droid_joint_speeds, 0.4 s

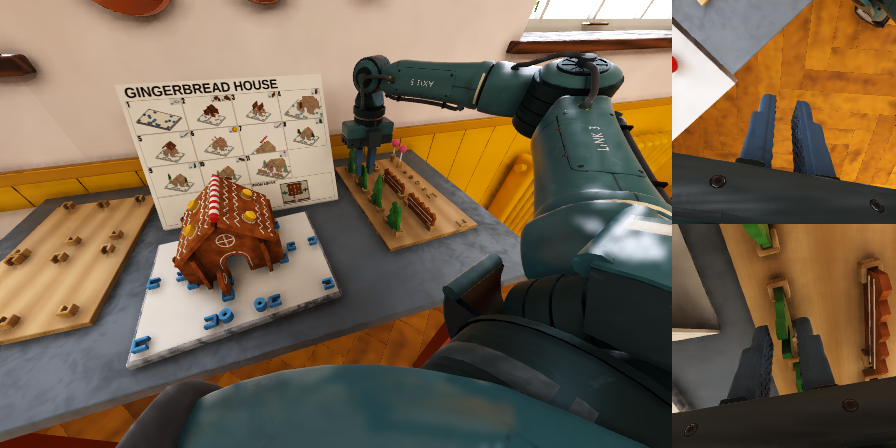R joints 116 57 -116 81 -75 89 35, 506 -386 71, 0 0 -100, -24 -97 0, 20. L joints 167 61 -134 93 123 -115 136, 348 390 291, 0 1 -100, -94 -35 0, 15. Torso joints 251. Base. Head -32 43. Camera 100 -44 364, 62 -39 -68, -53 -85 0

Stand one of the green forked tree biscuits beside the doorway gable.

[-0.08, 0.02, -0.01, 0.03, -0.04, -0.09, 0.02, 0.91, 0.00, 0.00, 0.00, 0.00, 0.00, 0.00, 0.00, 0.87, 0.000, 0.000, 0.000, 0.000, 0.00, 0.00]
